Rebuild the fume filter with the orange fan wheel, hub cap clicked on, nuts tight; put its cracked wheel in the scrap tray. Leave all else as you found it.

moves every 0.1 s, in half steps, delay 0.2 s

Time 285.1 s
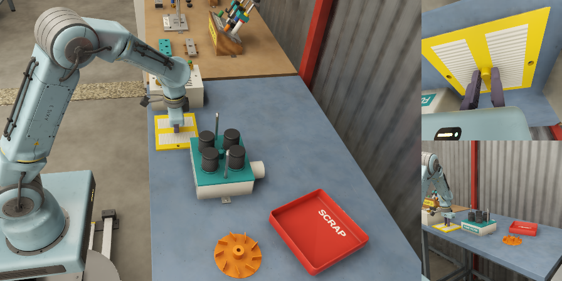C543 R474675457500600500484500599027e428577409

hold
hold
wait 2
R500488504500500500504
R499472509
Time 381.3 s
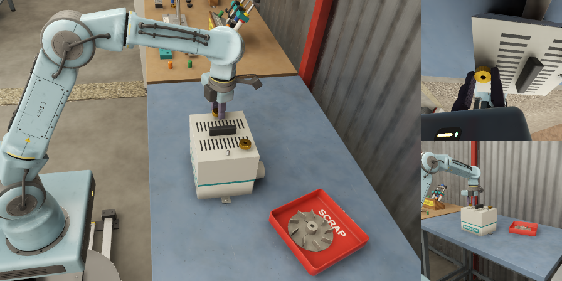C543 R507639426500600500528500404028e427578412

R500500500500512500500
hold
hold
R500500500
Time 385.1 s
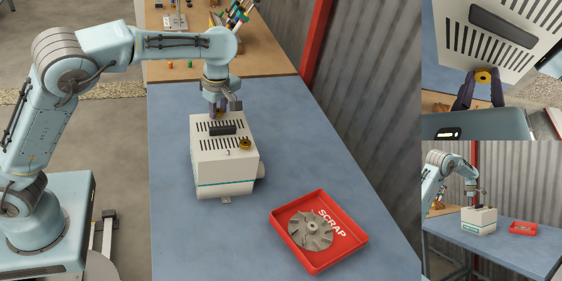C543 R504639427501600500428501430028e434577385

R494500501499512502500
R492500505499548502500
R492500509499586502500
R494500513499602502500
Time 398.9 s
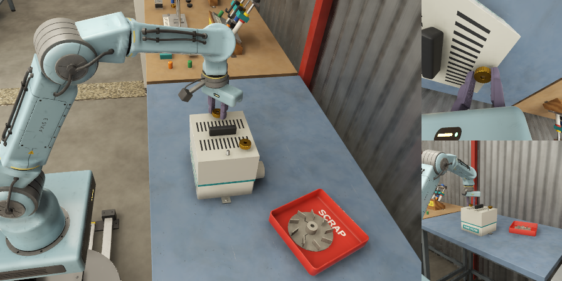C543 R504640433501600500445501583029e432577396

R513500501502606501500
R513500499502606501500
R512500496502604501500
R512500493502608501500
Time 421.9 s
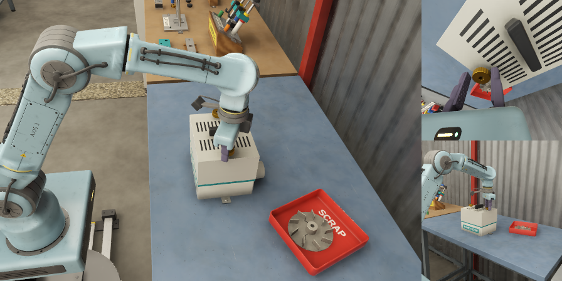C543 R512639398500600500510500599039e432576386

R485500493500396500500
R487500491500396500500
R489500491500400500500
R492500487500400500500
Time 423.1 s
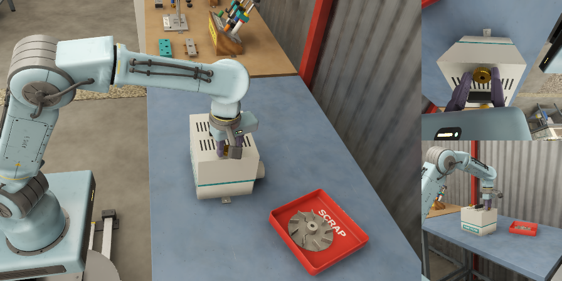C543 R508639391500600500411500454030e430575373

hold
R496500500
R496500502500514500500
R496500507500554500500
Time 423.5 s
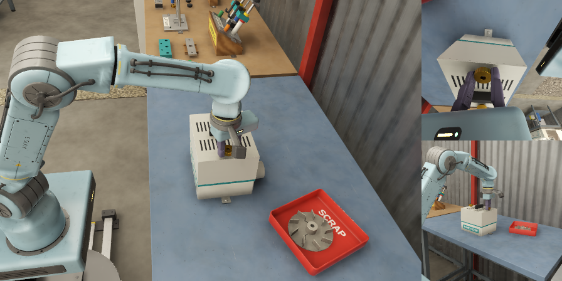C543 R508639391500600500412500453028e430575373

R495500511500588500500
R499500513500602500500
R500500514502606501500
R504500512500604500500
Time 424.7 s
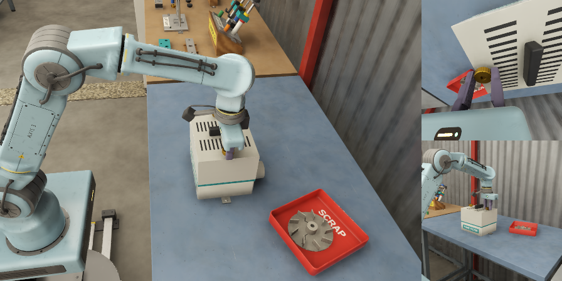C543 R512639397501600500518500598028e432576385

R512500493502608501500
R510500492502606501500
R508500488502608501500
R506500487502606501500
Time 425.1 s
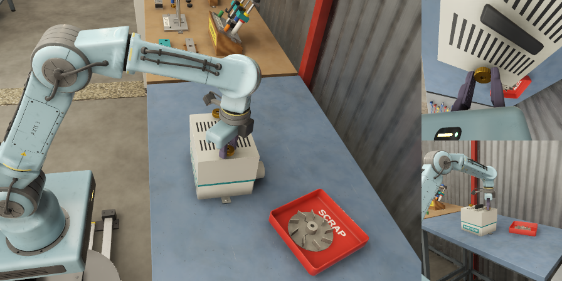C543 R514639395500600500578500563028e434577389

R503500488500606500500
R500500486500608500500e500500507
R497500486500606500500
R494500487500606500500
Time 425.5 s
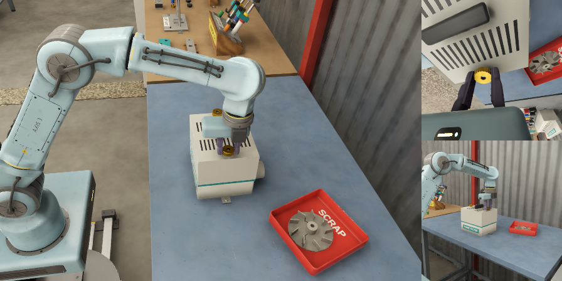C543 R515639392500600500597500476028e434577392

R493500488500608500500
R489500491500606500500
R488500492500606500500
R487500494502606501500
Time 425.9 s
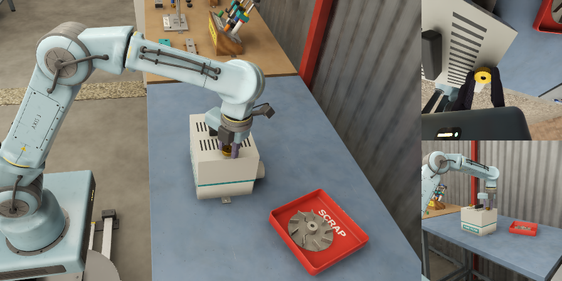C543 R513640390501600500549500413028e433577396

R485500497502608501500
R488500500502586501511
R493500500502546501500
hold
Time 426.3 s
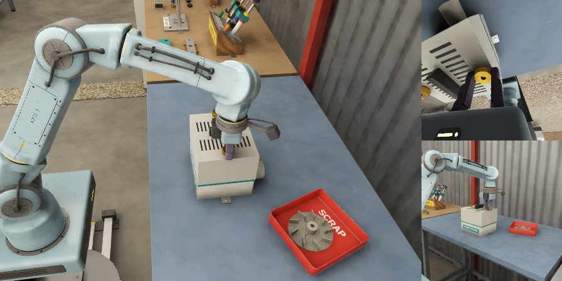C543 R511640389500600500482500402035e431577400

R500500500500500500500
hold
hold
R507500497500454500500
R512500496500408500500
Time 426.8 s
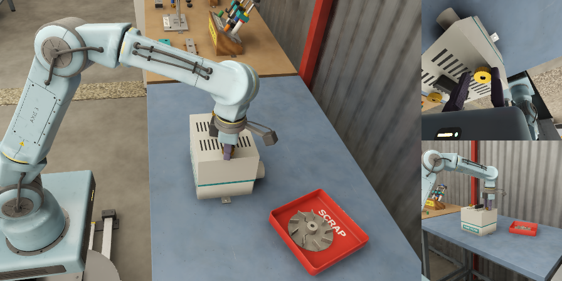C543 R511639389500600500481500402039e431577400

R516500498500394500500
R516500505500394500500
R513502509500394500500
R511500512500392500500
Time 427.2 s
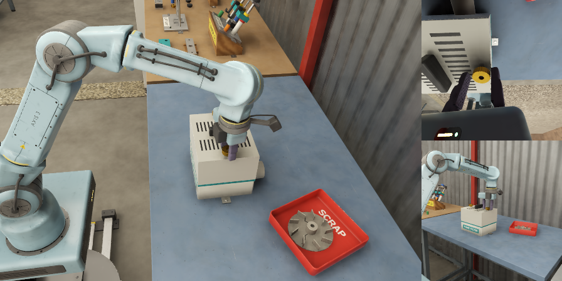C543 R514640389500600500552500415039e433578396

R507500514500390500500
R506500516500390500500
R502500516500390500500
R499500516500388500500
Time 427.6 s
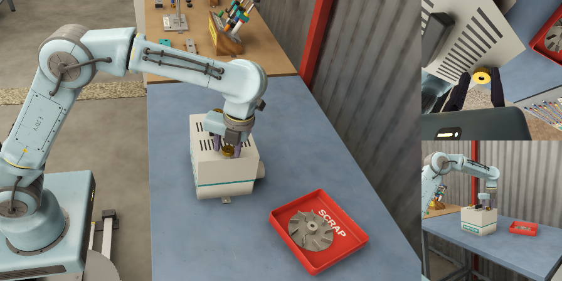C543 R516640392500600500598500481039e435578392

R495500516501390498500
R491500513500390500500
R490500512500394500500
R488500511500394500500
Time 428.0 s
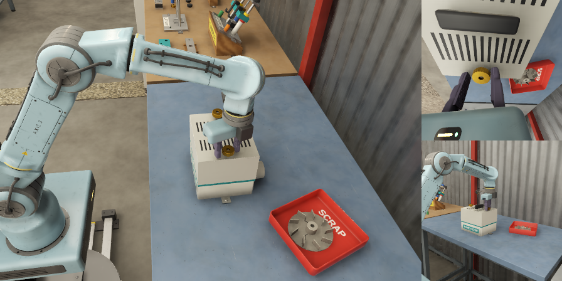C543 R515640396500600500579500561039e434577389

R486500507500392500500
R483500504500394500500
R483500501500394500500
R483498496500394500500
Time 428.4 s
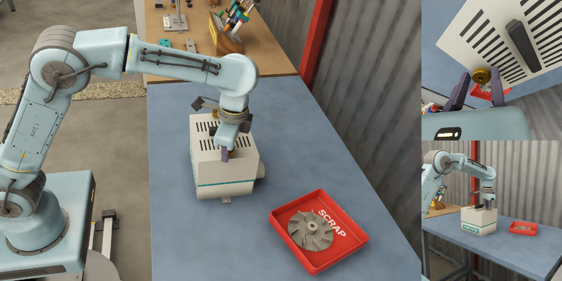C543 R512640398500600500511500599039e432576385

R487500494501398498500
R487500491501398498500
R488498490500396500500
R492500487500398500500
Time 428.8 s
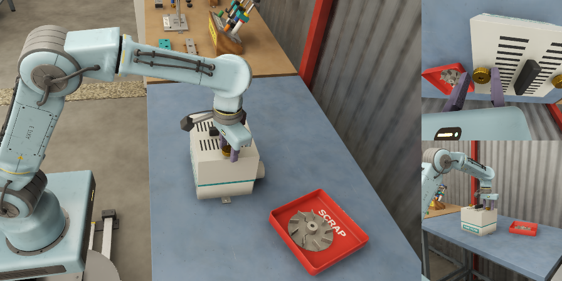C543 R508640396500600500436500577039e430574381

R494502487500400500500e497498472
R495500485501400498500
R501500484501402498500
R504500486500402500500
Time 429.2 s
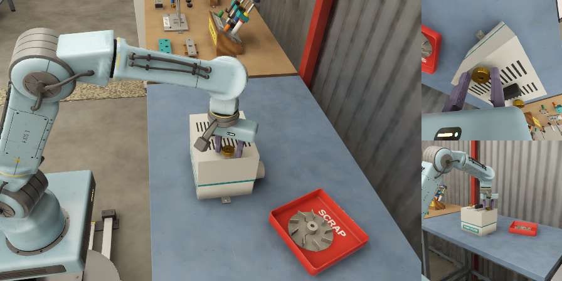C543 R507640393500600500400500501039e429574376

R507500490500414500461
R504500493500454500500
R501500498
hold
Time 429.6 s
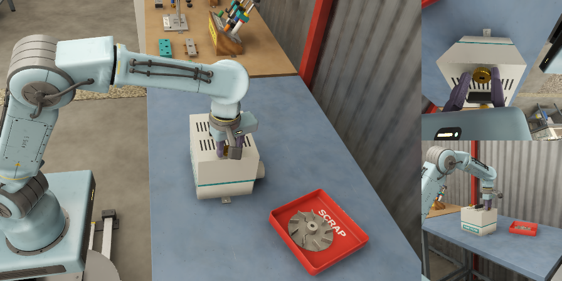C543 R508640391500600500412500453030e430575372

hold
hold
R496500502500514500500
R496500507500552500500
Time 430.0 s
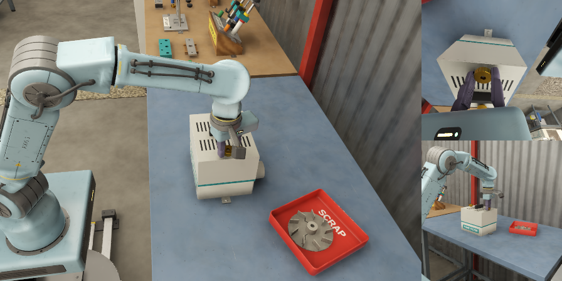C543 R508640391500600500412500453028e430575372

R495500511500588500500
R499500513500602500500
R500500514500606500500
R503500514500606500500
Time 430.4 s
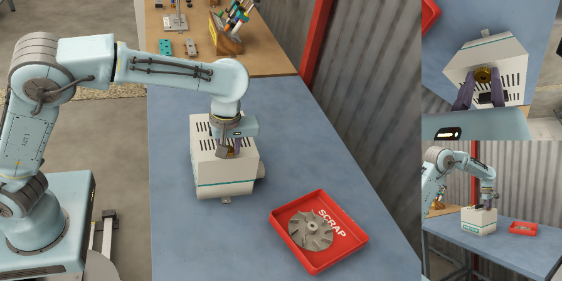C543 R508640394500600500401500517028e430574376

R507500512502602501500
R508500510502602501500
R509500508502602501500
R510500507501602503500
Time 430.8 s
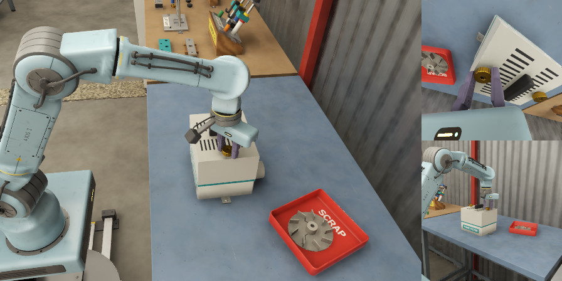C543 R509640396501600500434500575028e430574381

R512500503501604503500
R513500501502604501500
R513500499502606501500
R512500496502606501500
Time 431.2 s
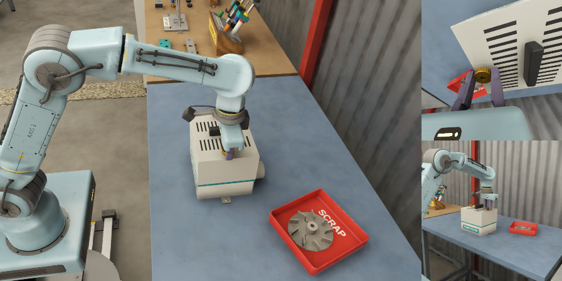C543 R512640397501600500517500598028e432575385

R512500493502608501500
R510500492502608501500
R508500488502606501500
R506500487502606501500
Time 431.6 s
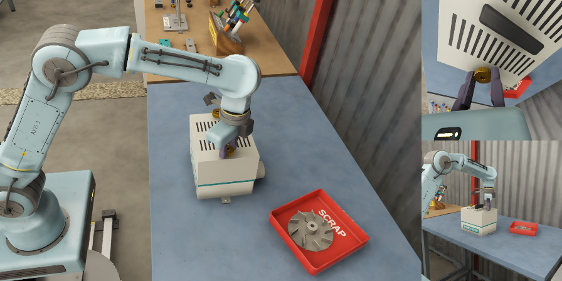C543 R514640395500600500578500562028e434577389

R503500488500606500500
R500500486500604500500e500502507
R497500486500606500500
R494500487500606500500
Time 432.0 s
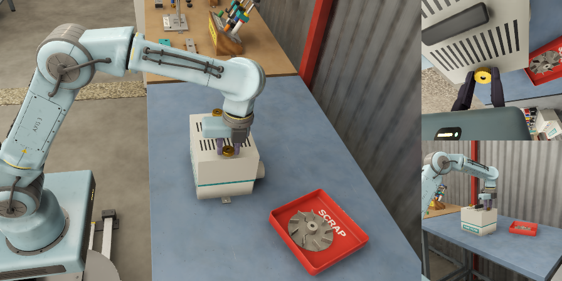C543 R515640393500600500599500486028e434577392

R493500488500608500500
R489500491500608500500
R488500492500606500500
R487500494500606500500
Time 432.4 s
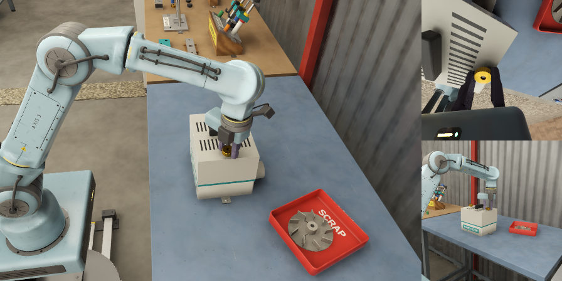C543 R514640390500600500557500418028e433577396

R487500499502606501500
R488500500502584501510
R493500500500542500500
hold
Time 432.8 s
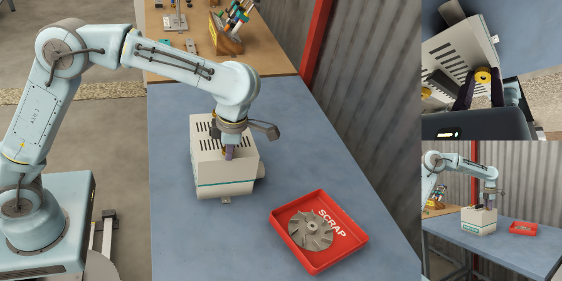C543 R511640389500600500486500401028e431577400

R500500500502500501500
hold
hold
R499500502500500500500
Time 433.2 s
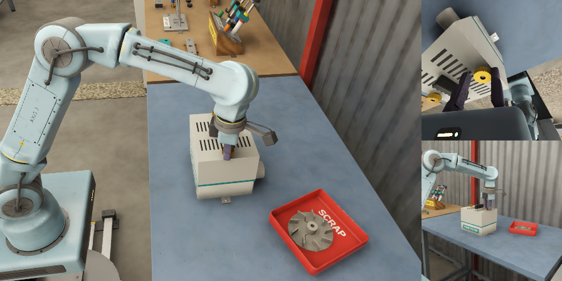C543 R511640389500600500481500402039e431577400

R500500500
hold
R503500499500480500500
R509500497500438500500
R514500497500408500500
R514500500500394500500
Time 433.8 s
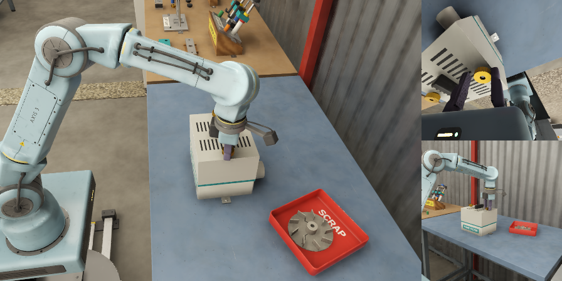C543 R511640389500600500493500400039e432577399

R515500507500390500500
R512500510500392500500
R511500512501394498500
R507500514501390498500
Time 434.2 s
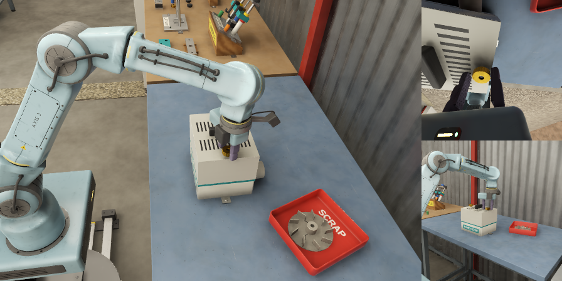C543 R515640390500600500574500433039e434578395

R504500517500390500500
R501500517500392500500
R497500515500392500500
R495500516500390500500
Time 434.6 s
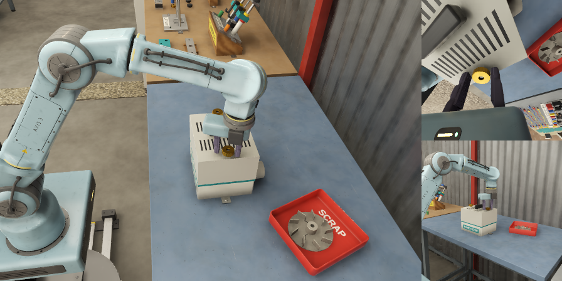C543 R516640393500600500600500499039e435578391

R490500515500390500500
R488500511500392500500
R487500508500394500500
R484500506500392500500
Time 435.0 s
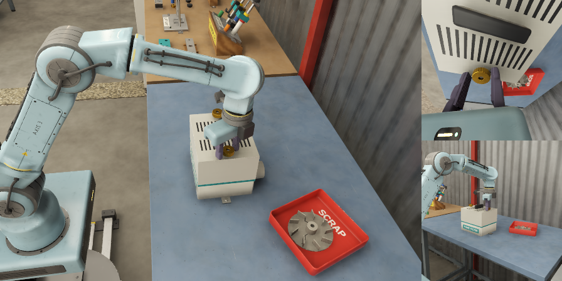C543 R514640397500600500559500580039e434577388

R483500504501394498500
R484500499501396498500
R486500496500396500500
R485500493500394500500
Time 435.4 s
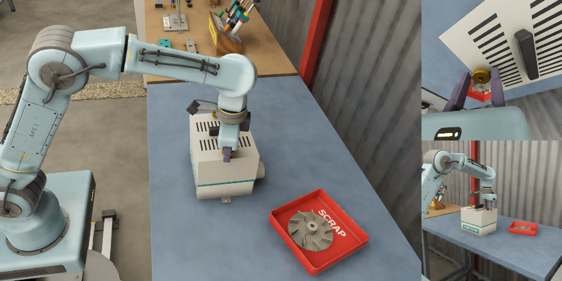C543 R511640398500600500492500600039e431575384

R487500491500398500500e491494473
R489500488501398498500
R493500486501400498500
R497498486500400500500
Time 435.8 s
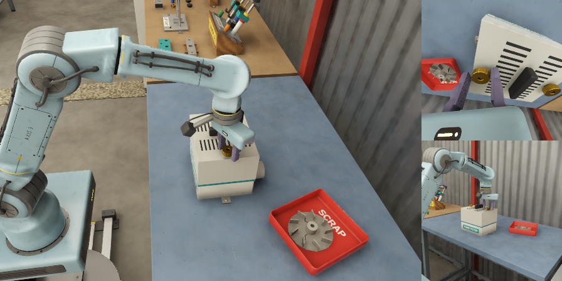C543 R508640396500600500418500557039e430574379

R501500487500404500461
R502500489501432498500
R500500496501472498500
R498500499500494500500
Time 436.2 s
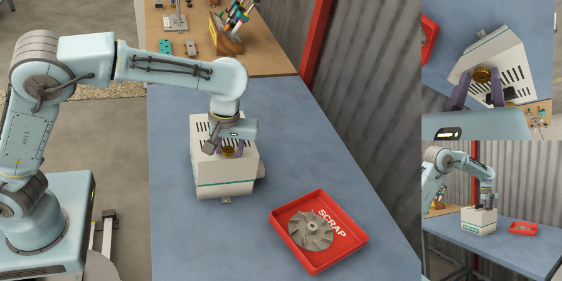C543 R507640393500600500400500498033e429574375

hold
hold
hold
R497500505500532500500
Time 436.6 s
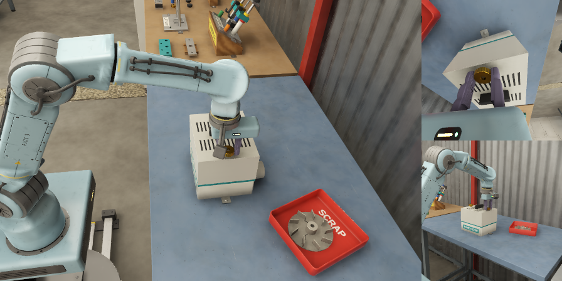C543 R508640393500600500400500491029e430574375

R499500509500574500500
R501500513499598502500
R504500512499602502500
R507500512499602502500
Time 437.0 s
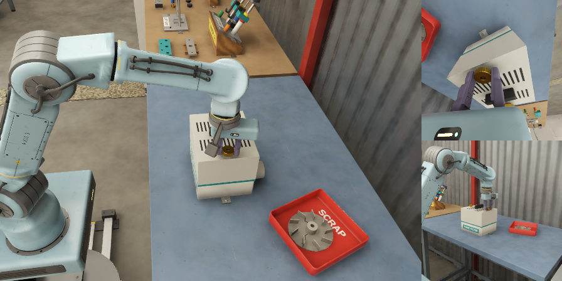C543 R508640394501600500403500525028e430574377

R508500510501602503500
R509500508501602503500
R511500505501604503500
R512500503502604501500
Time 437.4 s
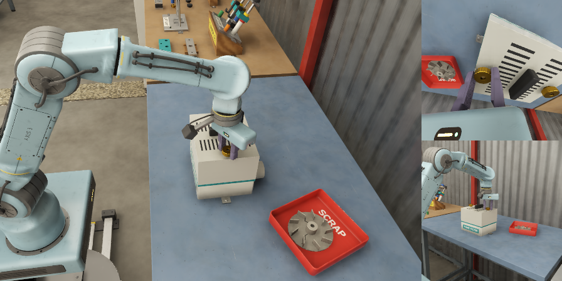C543 R510640396501600500449501586028e431575382

R513500501502606501500
R513500499502606501500
R512500496502604501500
R512500493502604501500
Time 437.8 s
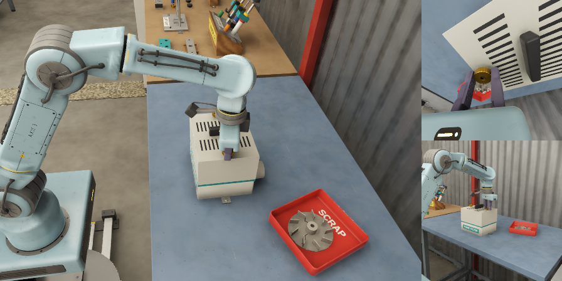C543 R512640397501600500527500596028e433576386

R508500491502608501500
R508500488502610501500
R503500488502608501500
R501500487500610500500
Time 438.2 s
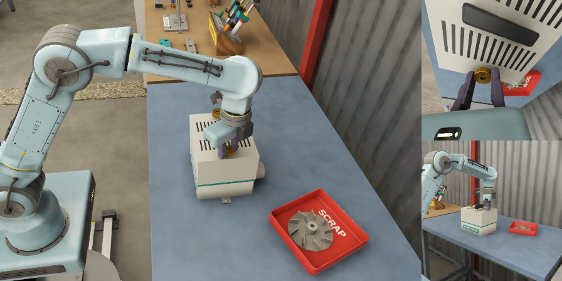C543 R515640395500600500588500547028e434577390

R499500487500612500500e499502509
R496500488500610500500
R493500488500606500500
R492500490502598501500
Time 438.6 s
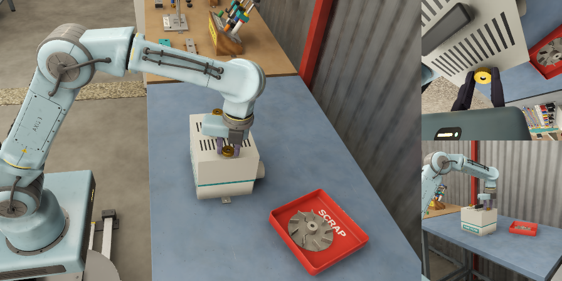C543 R515640392500600500594500466028e434578393

R491500492502590501500
R490500493500584500500
R491500496500578500500
R491500499500570500500
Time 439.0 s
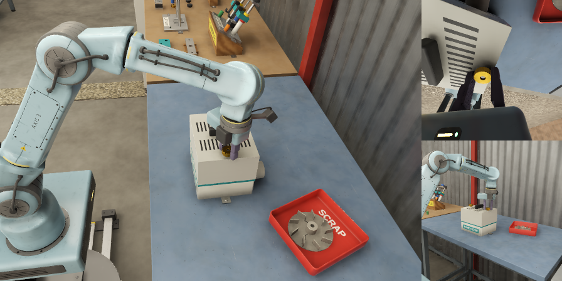C543 R513640390500600500550500413029e433577396

R493500500500562500500
R493500500502556501500
R494500501502546501500
R494500501500538500500
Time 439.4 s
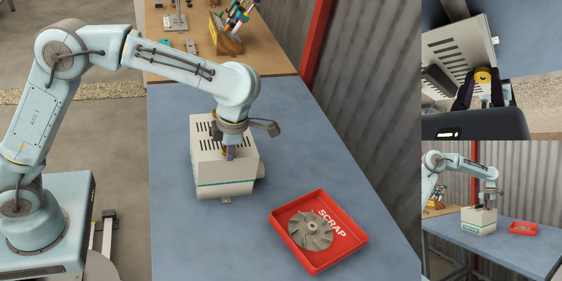C543 R512640389501600500504500400029e431577399

R497500501500524500500
R500500500500510500500
hold
hold
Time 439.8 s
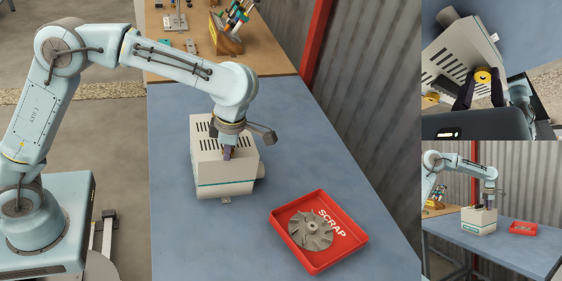C543 R511640390500600500482500402028e431577400

R500500500500502500510
R500500500500502500509
hold
hold
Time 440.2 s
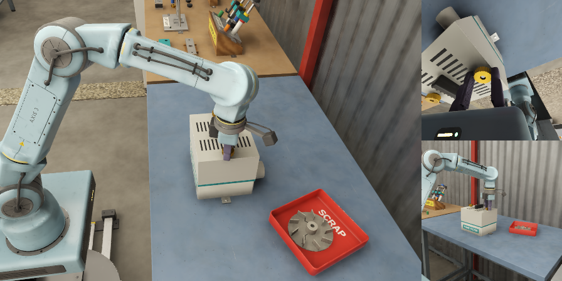C543 R511640389500600500482500402037e431577400

R501496498500502500505
R499486494
R498472492500500500500
R499452494
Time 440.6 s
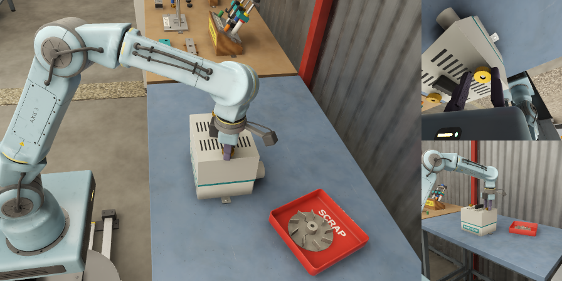C543 R511639389500600500481500402042e431577400

R494440498500492500500
R478438498500472500500
R462442497500450500530
R444454497500432500500
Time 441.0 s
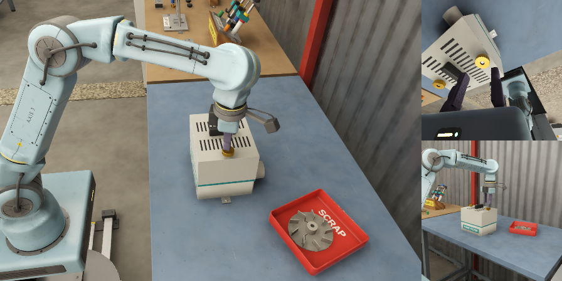C543 R509627388501600500490500400042e427574398

R433466500500420500500
R426472500500416500500
R428480501499424502500
R431488500499434502500
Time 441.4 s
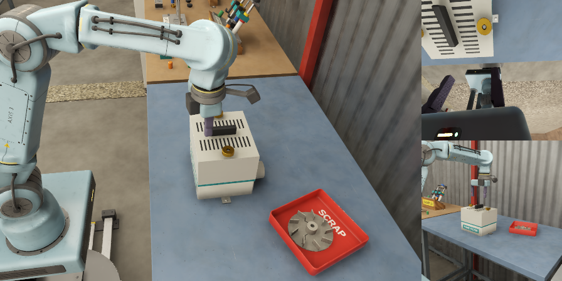C543 R495618388501600500546500411072e413568391

R445498500500454500500
R465510499500474500500
R483514501
hold
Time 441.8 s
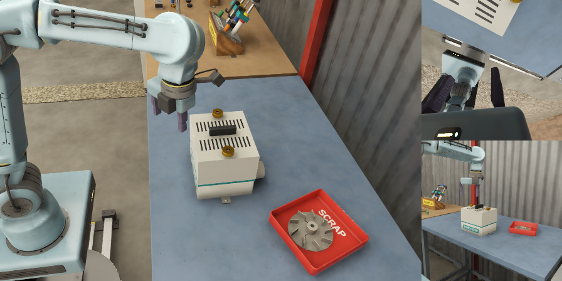C543 R482618388501600500576499435072e401564387

hold
R500500500
hold
hold
